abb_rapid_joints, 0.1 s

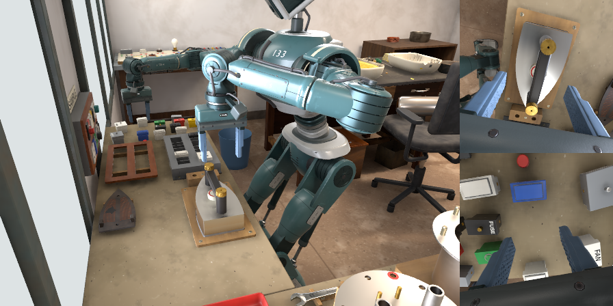R joints 70 55 -67 84 -102 94 -65, 512 -358 75, 1 0 -100, 100 3 1, 58. L joints 100 66 -87 114 99 -100 -48, 399 297 195, 0 0 -100, 99 -11 0, 75. Torso joints 348. Base. Camera 649 979 560, -33 -83 -45, -93 37 0
T_ROB_R: MoveAbsJ [69.7,55.0,-67.3,84.3,-102.4,94.3,-65.3], vmax, fine, tool0;
T_ROB_R: g_MoveTo 57.7;
T_ROB_L: MoveAbsJ [100.0,66.4,-86.6,114.4,98.8,-99.9,-47.7], vmax, fine, tool0;
T_ROB_L: g_MoveTo 74.7;
Set_torso [348.2];
Set_base [0.0,0.0,0.0];

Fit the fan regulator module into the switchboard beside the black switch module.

T_ROB_R: MoveAbsJ [72.3,50.7,-67.8,69.7,-104.0,93.1,-77.4], vmax, fine, tool0;
Set_base [0.1,-0.1,0.0];
